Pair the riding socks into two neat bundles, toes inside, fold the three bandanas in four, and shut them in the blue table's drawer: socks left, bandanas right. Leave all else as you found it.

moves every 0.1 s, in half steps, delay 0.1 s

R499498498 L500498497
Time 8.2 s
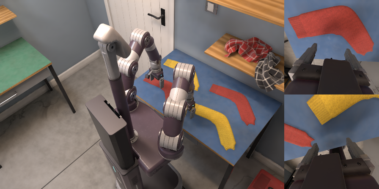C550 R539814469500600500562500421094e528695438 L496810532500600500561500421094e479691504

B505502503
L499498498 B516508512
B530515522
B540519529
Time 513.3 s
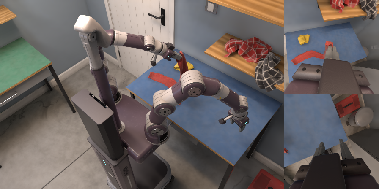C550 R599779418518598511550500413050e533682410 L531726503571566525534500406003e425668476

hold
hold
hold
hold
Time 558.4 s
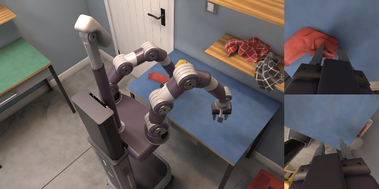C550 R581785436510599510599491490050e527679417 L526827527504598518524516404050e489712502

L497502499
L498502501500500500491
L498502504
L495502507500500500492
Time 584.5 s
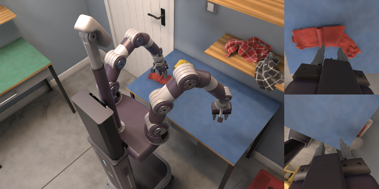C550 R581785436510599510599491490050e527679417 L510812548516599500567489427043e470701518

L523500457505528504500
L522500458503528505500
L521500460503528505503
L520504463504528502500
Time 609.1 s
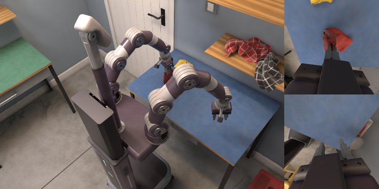C550 R581785436510599510599491490050e527679417 L518799544508599506553501415005e473695508

L527518447503516501500
L523524448503516501500
L519530450501516502500
L516534452501516502500
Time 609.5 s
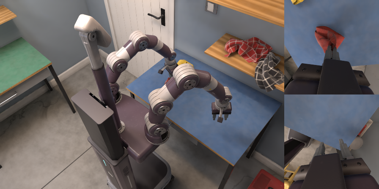C550 R581785436510599510599491490050e527679417 L524803532507599507543503410005e479697503

L513540454503514501500
L510544457503514501500
L506546462502516503500
L501550465502516503500
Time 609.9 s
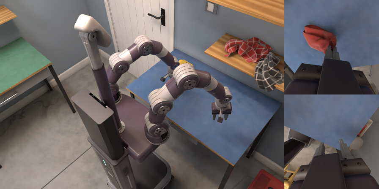C550 R581785436510599510599491490050e527679417 L528813522506599508532506406005e485703499

L499548470503514501500
L496544477502512499500
L494534485500510500500
L495522491500506500500
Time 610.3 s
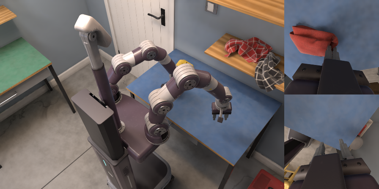C550 R581785436510599510599491490050e527679417 L528823516505599509523508403005e489709497

L495510496500504500500
L496502498
hold
hold
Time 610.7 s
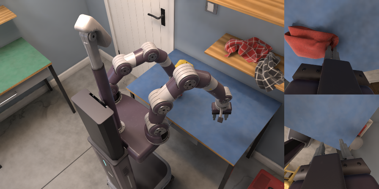C550 R581785436510599510599491490050e527679417 L528825516505599509520508402005e489710497

L496500493
L494504485
L494504481
L496504481
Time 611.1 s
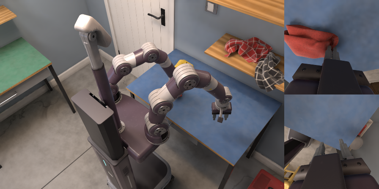C550 R581785436510599510599491490050e527679417 L527826513506599509521508402005e490710496

L497502490500500500500
hold
hold
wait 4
L499500494500500500515
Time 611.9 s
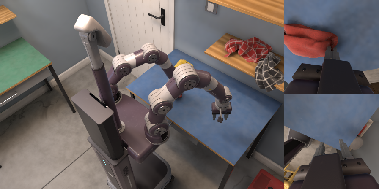C550 R581785436510599510599491490050e527679417 L527827512505599509521508403005e490710495

L500502488500500500522
L500500484
L500498484500500500503
L502498480
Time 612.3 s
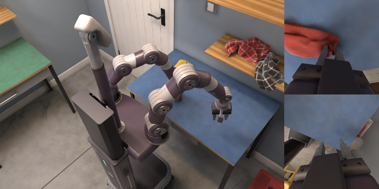C550 R581785436510599510599491490050e527679417 L528827509505599510521508403030e490710493

L502500476
L503500473
L504498470
L502498480
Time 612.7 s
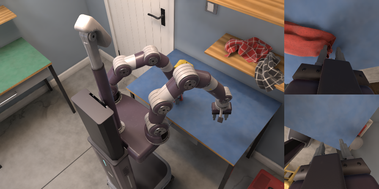C550 R581785436510599510599491490050e527679417 L529827503505599510521509403030e491710489

hold
hold
hold
L497474499500500500503
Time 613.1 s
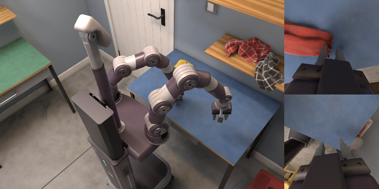C550 R581785436510599510599491490050e527679417 L529827502505599510521508403030e491710489

L497452499500500500510
L499442498
L498444501499498498504
L498464508496492498500
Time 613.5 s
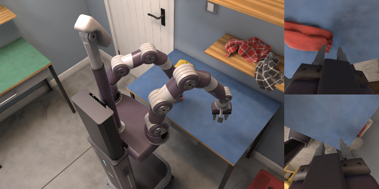C550 R581785436510599510599491490050e527679417 L529816502506599510521508403044e486702488

L497486515491486496504
L494498529490482494500
L490500543490482494503
L486498556490482494500
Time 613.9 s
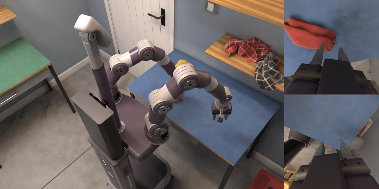C550 R581785436510599510599491490050e527679417 L528815508509600503533500406051e484701493

L485498571490482494504
L483500583490482494500
L483500591492482493503
L482498593492482493500
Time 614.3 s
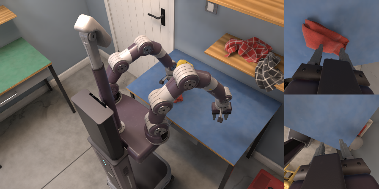C550 R581785436510599510599491490050e527679417 L525815526513599497545491411058e481703506

L483498591493484495500
L486498572495488496500
L489498550498492497500
L493498525
